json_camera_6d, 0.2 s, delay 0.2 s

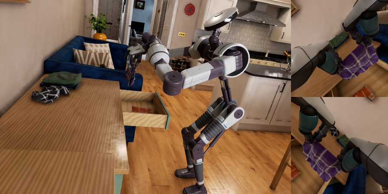R -127 -285 1788, -24 92 32, -88 -7 -47, 0, tips 20 44 153, 31 61 155, 5 62 153. L -100 -233 1660, -24 91 33, 97 25 0, 0, tips 21 -44 154, 31 -63 155, 3 -61 154. Base. Camera 1436, 15 -92 -35
{"right": {"position": [-0.127, -0.285, 1.788], "rotation": [0.410, 0.394, -0.822, -0.879, -0.070, -0.472], "gripper": 0.000, "thumb": [0.020, 0.044, 0.153], "index": [0.031, 0.061, 0.155], "middle": [0.005, 0.062, 0.153]}, "left": {"position": [-0.100, -0.233, 1.660], "rotation": [0.081, -0.324, 0.942, 0.968, 0.250, 0.003], "gripper": 0.000, "thumb": [0.021, -0.044, 0.154], "index": [0.031, -0.063, 0.155], "middle": [0.003, -0.061, 0.154]}, "base": [0.000, 0.000, 0.000]}

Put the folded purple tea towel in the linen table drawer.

{"right": {"position": [-0.128, -0.285, 1.788], "rotation": [0.411, 0.396, -0.821, -0.878, -0.069, -0.473], "gripper": 0.000, "thumb": [0.026, 0.082, 0.136], "index": [0.028, 0.036, 0.142], "middle": [0.007, 0.052, 0.148]}, "left": {"position": [-0.100, -0.232, 1.659], "rotation": [0.082, -0.324, 0.943, 0.968, 0.249, 0.001], "gripper": 0.000, "thumb": [0.026, -0.085, 0.136], "index": [0.028, -0.036, 0.142], "middle": [0.007, -0.049, 0.147]}, "base": [-0.001, -0.010, 0.000]}
